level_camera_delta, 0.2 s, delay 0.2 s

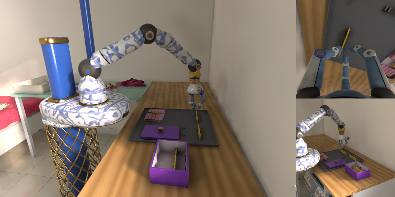R 278 416 1042, 8 100 2, -93 7 35, 19, tips 0 -18 147, 15 8 147, -15 9 147. Base. Camera 509, -1 32 95, 100 4 0

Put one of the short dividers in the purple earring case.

R510516522498481510501t500500500i499500500m500500499
